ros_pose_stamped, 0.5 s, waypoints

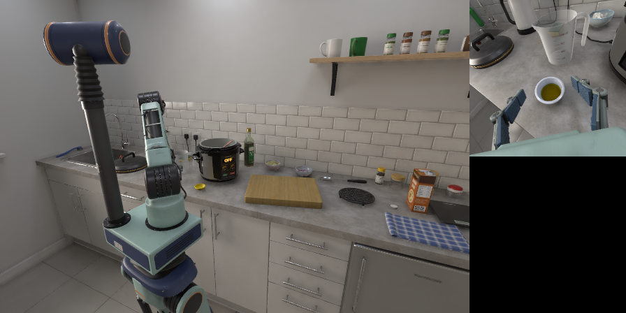R 470 515 81, 53 62 -58, 76 -65 0, 110. Base. Camera -422 -625 653, 77 55 -33, 57 -82 -2
pose: {position: {x: 0.4701, y: 0.5146, z: 0.0808}, orientation: {x: -0.809, y: -0.371, z: -0.415, w: 0.191}}
gripper: {position: 0.1098}
base: {forward: 0.0000, left: 0.0000, turn_left: 0.000}

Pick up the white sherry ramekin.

pose: {position: {x: 0.4849, y: 0.5323, z: 0.0411}, orientation: {x: -0.809, y: -0.370, z: -0.415, w: 0.191}}
base: {forward: -0.0001, left: 0.0001, turn_left: 0.000}
